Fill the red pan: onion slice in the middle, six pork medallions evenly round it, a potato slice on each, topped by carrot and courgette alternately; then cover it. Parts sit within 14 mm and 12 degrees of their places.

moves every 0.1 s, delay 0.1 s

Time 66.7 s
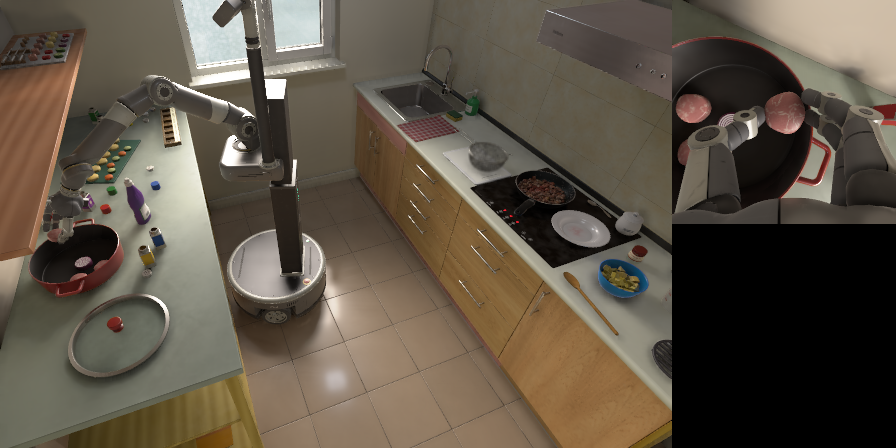C543 R253748500453584473436489576051t500463676i530531677m500537678r470599674e342655593

R508501454500499498500
R505499463500499496500
R504497470500499495500
R502498480500500496500
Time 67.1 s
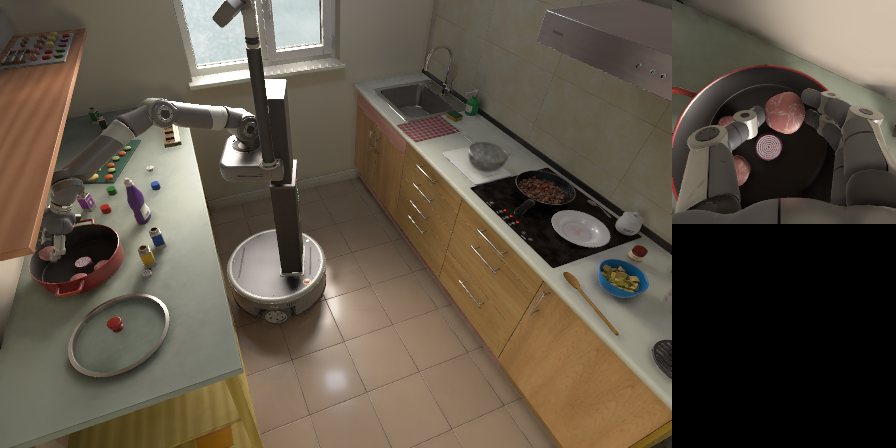C543 R257749480456585473435491576051t500463676i530531677m500537678r470599674e341671580

R502499488500500497500
hold
hold
R500499500
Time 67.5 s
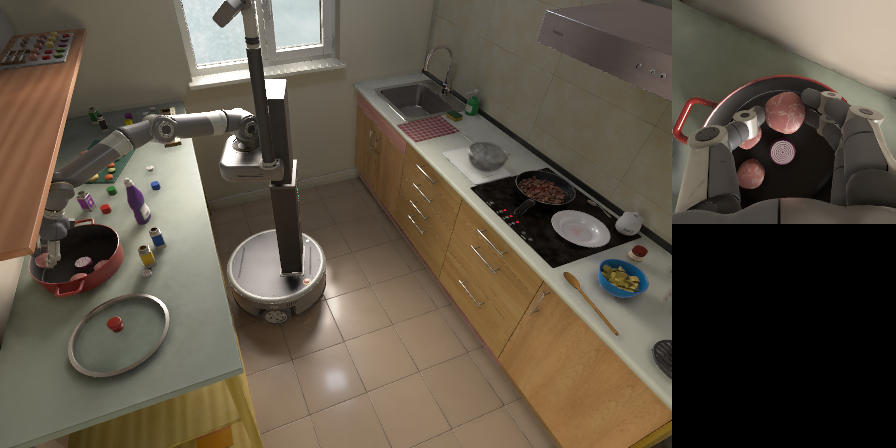C543 R258749474460588473435494575051t500463676i530531677m500537678r470599674e341681574

hold
R500501500
R499507501500500499500
R499516501500499497500
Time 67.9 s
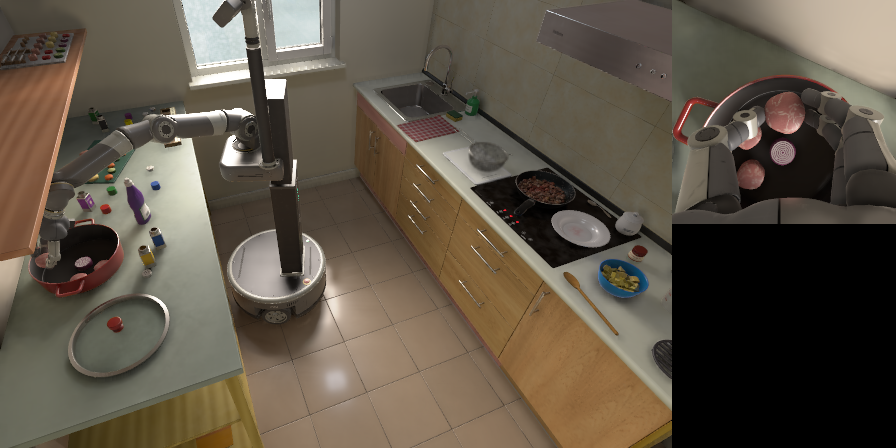C543 R258749474460588473435494575051t500463676i530531677m500537678r470599674e341681574

R499527500501499495500
R499534500501500495500
R500535500500500497500
R500530501
